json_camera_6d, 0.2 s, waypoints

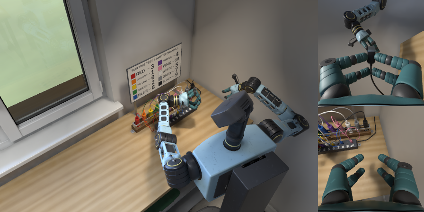R 416 -80 1592, -33 13 93, 86 -37 36, 31, tips 19 -23 131, 19 24 131, -19 23 131, -19 -23 131. L 249 -45 1532, 100 -9 -1, 8 82 57, 10, tips 19 13 108, 19 -13 108, -19 -8 109, -19 8 108. Base. Camera 1294, -2 -71 -70
{"right": {"position": [0.416, -0.080, 1.592], "rotation": [-0.392, -0.920, -0.010, 0.857, -0.370, 0.359], "gripper": 0.031, "thumb": [0.019, -0.023, 0.131], "index": [0.019, 0.024, 0.131], "middle": [-0.019, 0.023, 0.131], "ring": [-0.019, -0.023, 0.131]}, "left": {"position": [0.249, -0.045, 1.532], "rotation": [0.038, 0.567, -0.823, 0.080, 0.819, 0.569], "gripper": 0.010, "thumb": [0.019, 0.013, 0.108], "index": [0.019, -0.013, 0.108], "middle": [-0.019, -0.008, 0.109], "ring": [-0.019, 0.008, 0.108]}, "base": [0.000, 0.000, 0.000]}

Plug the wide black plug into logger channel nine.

{"right": {"position": [0.415, -0.080, 1.592], "rotation": [-0.396, -0.918, -0.011, 0.854, -0.372, 0.364], "gripper": 0.032, "thumb": [0.019, -0.024, 0.131], "index": [0.019, 0.024, 0.131], "middle": [-0.019, 0.023, 0.131], "ring": [-0.019, -0.023, 0.131]}, "left": {"position": [0.249, -0.045, 1.533], "rotation": [0.042, 0.569, -0.821, 0.068, 0.818, 0.571], "gripper": 0.000, "thumb": [0.019, 0.011, 0.106], "index": [0.019, -0.009, 0.105], "middle": [-0.019, -0.002, 0.105], "ring": [-0.019, 0.002, 0.105]}, "base": [0.001, 0.000, 0.191]}
